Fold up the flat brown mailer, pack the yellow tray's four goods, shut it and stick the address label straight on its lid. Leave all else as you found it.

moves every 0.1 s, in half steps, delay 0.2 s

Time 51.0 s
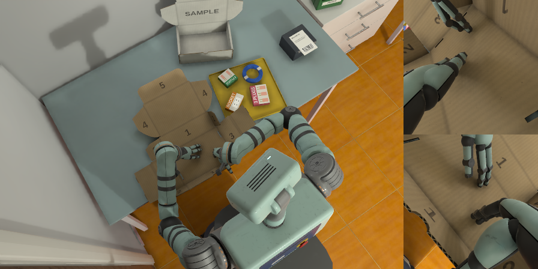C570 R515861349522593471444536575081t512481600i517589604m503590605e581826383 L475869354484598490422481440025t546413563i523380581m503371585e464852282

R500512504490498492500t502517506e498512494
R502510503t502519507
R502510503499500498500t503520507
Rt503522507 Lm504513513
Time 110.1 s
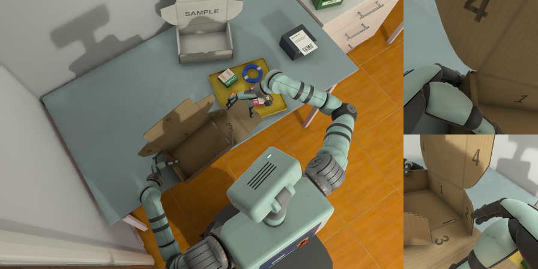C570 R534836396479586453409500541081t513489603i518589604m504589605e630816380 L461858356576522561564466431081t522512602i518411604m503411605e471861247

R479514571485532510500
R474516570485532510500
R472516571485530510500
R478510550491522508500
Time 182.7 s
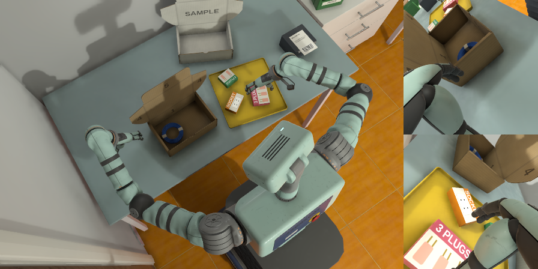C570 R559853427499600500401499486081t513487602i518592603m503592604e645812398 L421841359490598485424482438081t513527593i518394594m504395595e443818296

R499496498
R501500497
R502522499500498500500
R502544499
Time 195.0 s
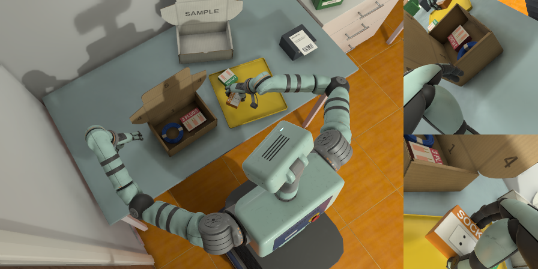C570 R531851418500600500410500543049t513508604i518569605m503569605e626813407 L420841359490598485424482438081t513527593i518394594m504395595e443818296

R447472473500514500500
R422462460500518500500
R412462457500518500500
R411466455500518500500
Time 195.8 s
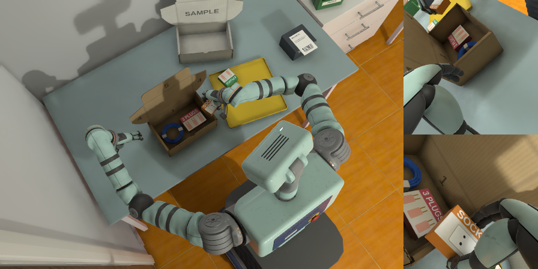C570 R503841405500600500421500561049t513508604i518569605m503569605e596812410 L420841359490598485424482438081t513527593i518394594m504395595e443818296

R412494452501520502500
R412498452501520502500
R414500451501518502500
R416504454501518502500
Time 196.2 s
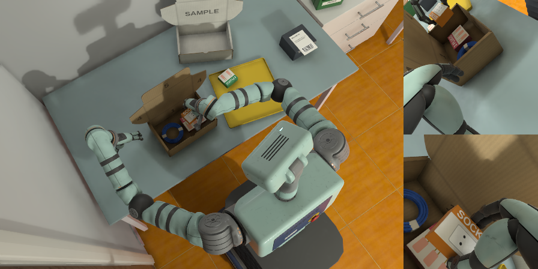C570 R483840394501600500431501572049t513508604i518569605m503569605e571810404 L420842359490598485424482438081t513527593i518394594m504395595e443818296

R420510457499518503500
R441526467499514503500
R470552484
R492570495
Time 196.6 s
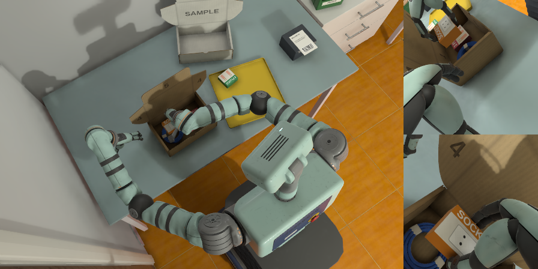C570 R464842384501600500441501581049t513508604i518569605m503569605e551807389 L420842359490598485424482438081t513527593i518394594m504395595e443818296

R503576501
R506566501
R504546500
R503522498t500506500i500497500m500497500
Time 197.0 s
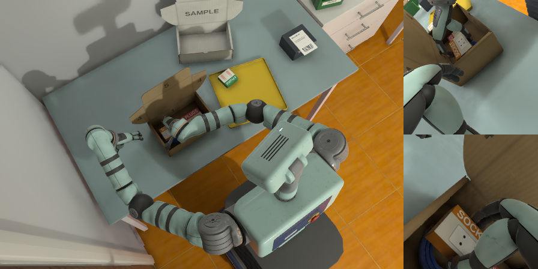C570 R462857383501600500443500582049t513508604i518569605m503569605e548812383 L420841359490598485424482438081t513527593i518394594m504395595e443818296

R504506500t500501500i500500501m500499500
Rt500499500i500501500m500501500
Rt500498500i500501500m500502500
Rt500498500i500502500m500502500
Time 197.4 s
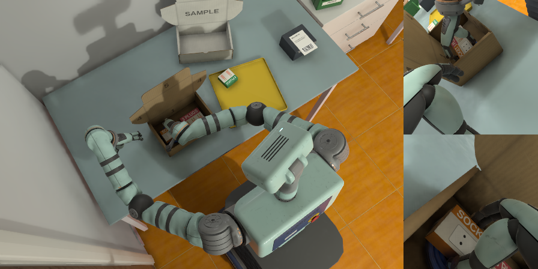C570 R462862383500600500442500582051t513507604i518570605m503570605e548815382 L420841359490598485424482438081t513527593i518394594m504395595e443818296

Rt500497500i500503500m500503500
Rt500493500i500507500m500507500
Rt500495500
hold
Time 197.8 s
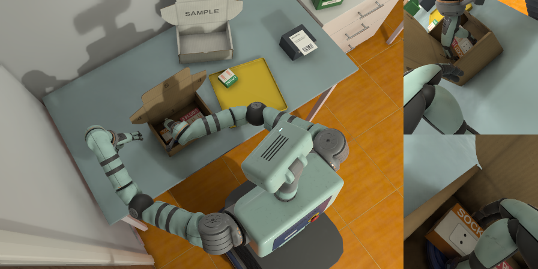C570 R462863383500600500442500582056t513504604i518573605m503573605e549815382 L420842359490598485424482438081t513527593i518394594m504395595e443818296

Ri500501500
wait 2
R503468501t500501500
R503438501
R504416500
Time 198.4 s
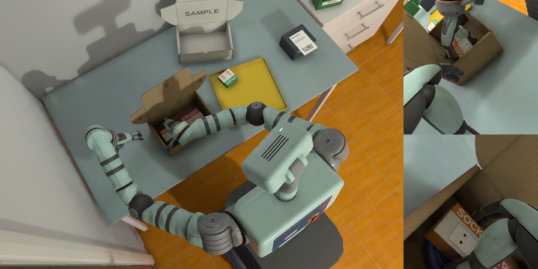C570 R462862383500600500442500582066t513500604i518578605m503578605e549815382 L420842359490598485424482438081t513527593i518394594m504395595e443818296

R507408500500498500500t500497500i500503500m500503500e496458517
R523432506503486501500t500492500i500508500m500508500
R539464516504474500500t500490499i500509499m500510500
R551484524506468498500
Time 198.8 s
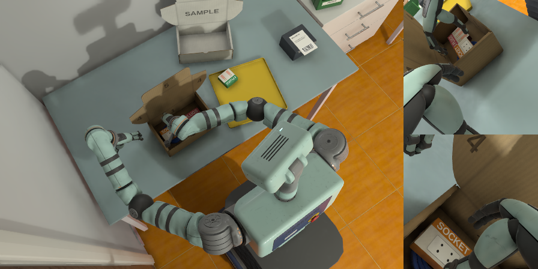C570 R462846384500600500442500581066t513500604i518579605m503579605e548809385 L420841359490598485424482438081t513527593i518394594m504395595e443818296

R555492526506466498500
R557496525506464498500
R558496527506464498500
R560496530506464498500
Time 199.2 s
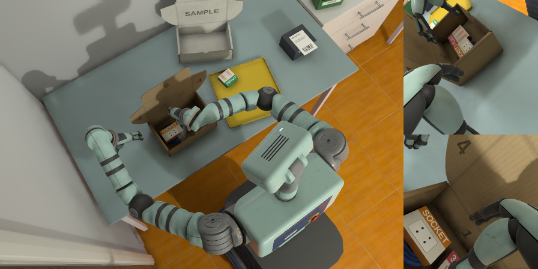C570 R472842388500600505425497566081t513491604i518585606m503588606e559809396 L420842359490598485424482438081t513527593i518394594m504395595e443818296

R561498535506464498500
R563498538506464498500
R562496541506464498500
R560496542506464498500
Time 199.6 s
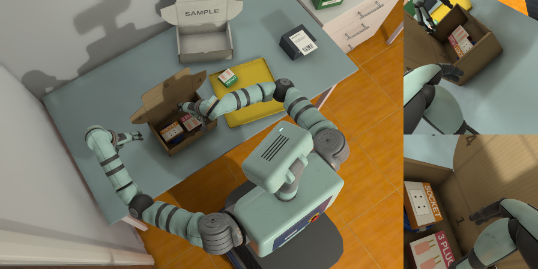C570 R484841395498599510410494542081t513490604i518584606m503589606e576811405 L420841359490598485424483438081t513527593i518394594m504395595e443818296

R559498543505464497500
R559502547505464497500
R557502551506464498500
R554504553507464500500
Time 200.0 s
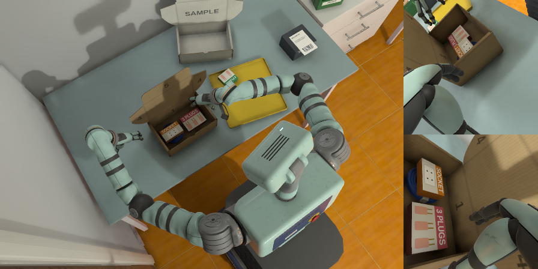C570 R497841405496599514401494516081t513490604i518584606m503589606e593810410 L420841359490598485424483438081t513527593i518394594m504395595e443818296

R553508556506464498500
R550514558506462498500
R545516562506462498500
R540518562506464498500
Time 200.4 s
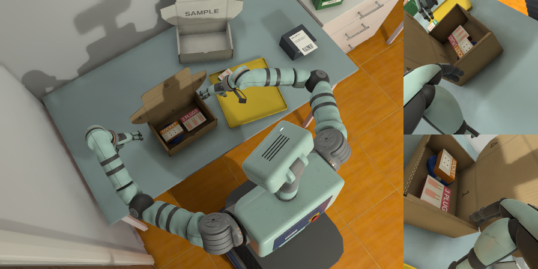C570 R509843417493598517401495488081t513490604i518584606m503589606e607808411 L420841359490598485424482438081t513527593i518394594m504395595e443818296

R538518566507464500500
R535520568509462499500
R533520569508462497500
R530520569508464497500
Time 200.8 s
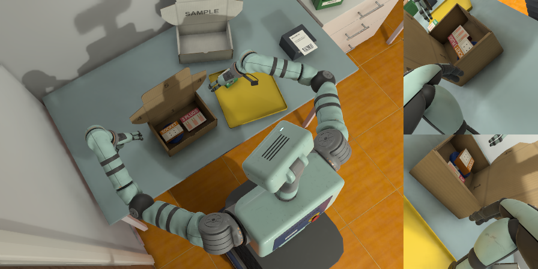C570 R518847431488598518408496461081t513490604i518584606m503589606e612810411 L420841359490598485424482438081t513527593i518394594m504395595e443818296

R528518565509466499500
R518510539506480501500
R507500510503494501500
hold
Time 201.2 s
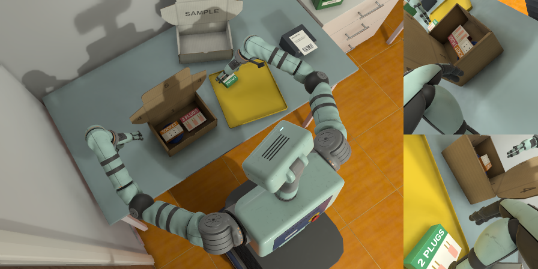C570 R524852447483597519423499437081t513490604i518584606m503589606e605811411 L420841359490598485424482438081t513527593i518394594m504395595e443818296

hold
R501498497
R501498497
R500498496
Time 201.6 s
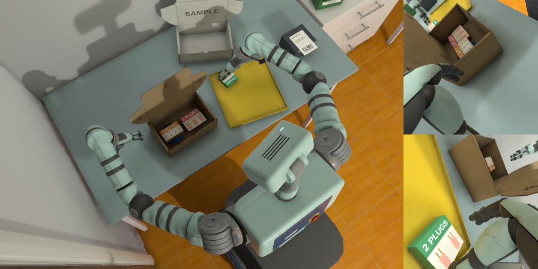C570 R525853449483596520424500435081t513490604i518584606m503589606e604810411 L420841359490598485424482438081t513527593i518394594m504395595e443818296

hold
hold
hold
R502522499
R502546499500498500500
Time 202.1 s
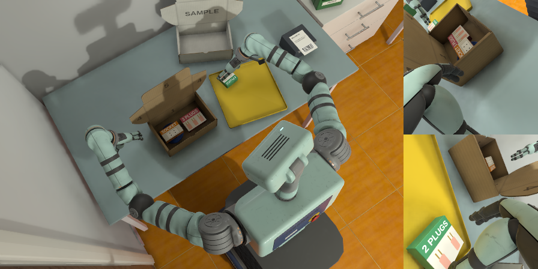C570 R524853448483596520424500435081t513490604i518584606m503589606e604811411 L420841359490598485424482438081t513527593i518394594m504395595e443818296

R502546499
R502538499t500501501i500500499m500498500
R502526496t500503501i500498500m500496500
R502514496m500496500
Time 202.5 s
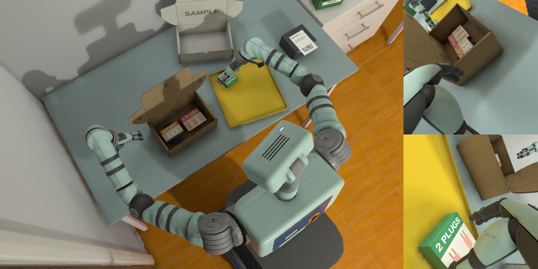C570 R524861449483597519425500434081t513490604i518584606m503589606e602814410 L420841359490598485424482438081t513527593i518394594m504395595e443818296

R501506497t500505501i500501499m500496500
Rt500505501m500496500
Rt500502501i500506499m501500500
Rt500504501i500503499m500499500
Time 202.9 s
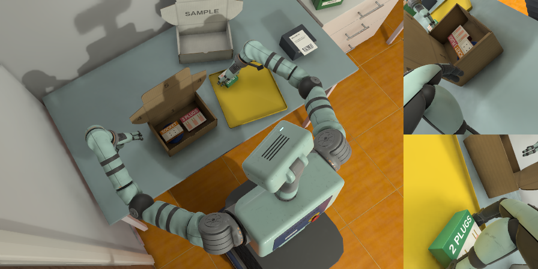C570 R525866448483597519425500434076t513493604i518579607m503584605e601817409 L420841359490598485424482438081t513527593i518394594m504395595e443818296

Rt500507502i500501500
Rt500505501
Rt500505501i500499500m500499500
Rt500503500i500498500
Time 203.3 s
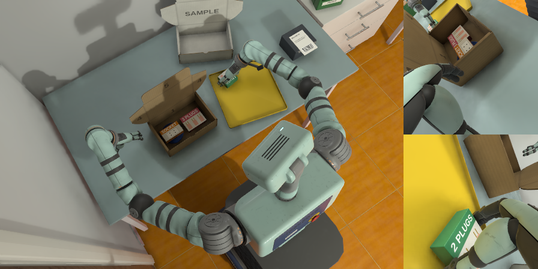C570 R524866448483597520425500434073t513497605i518583606m504583605e601817409 L420841359490598485424482438081t513527593i518394594m504395595e443818296

hold
R502494499t500502500m500499500
R503478498t500503500i500498500m500498500
R503456498t500504500i500497501
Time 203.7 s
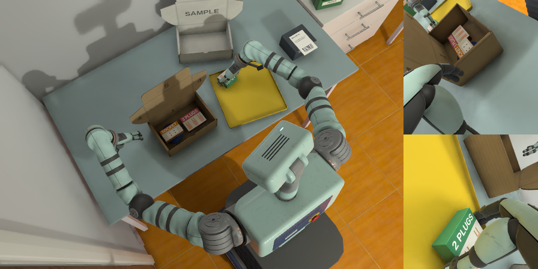C570 R524866448483597520425500434068t513501606i518581606m503582605e601817409 L420841359490598485424482438081t513527593i518394594m504395595e443818296

R501432497t500505500i500497501m500497500
R501420497t500506500i500496500m500497500
R502444496i500495500
Ri500495500m500498500
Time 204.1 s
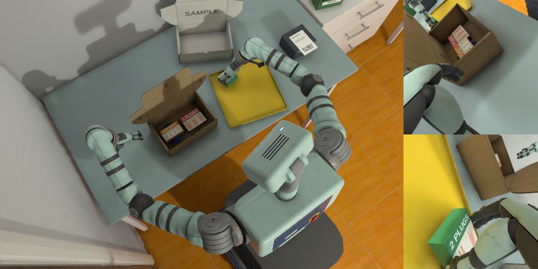C570 R524857449483596520425500434064t513504606i518580607m503580605e603813410 L420841359490598485424482438081t513527593i518394594m504395595e443818296

Rt500506500i500495500m500497500
hold
R502496499t501507500i500495500
hold
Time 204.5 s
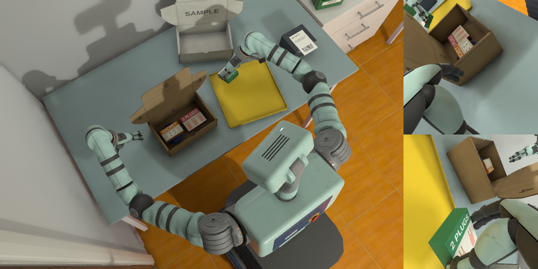C570 R525851448483597520425500434061t513504606i518579606m504578605e604810411 L420841359490598485424482438081t513527593i518394594m504395595e443818296

R492490477500504500500t501508500i499494501m500498500
R477478434500510500500
R464472407500514500500i499493501
R456470400500514500500
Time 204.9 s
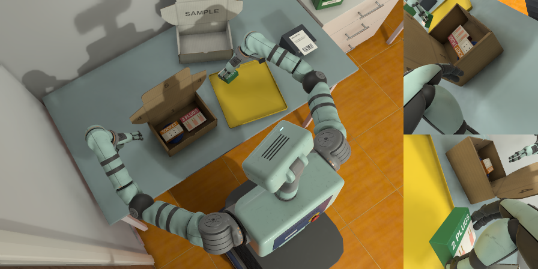C570 R524850447483597520424500435060t513505605i518579606m503577605e605810411 L420841359490598485424482438081t513527593i518394594m504395595e443818296

R449472402500514500500
R440474408498514501500e470488505
R432478413498514501500
R425482420498516501500
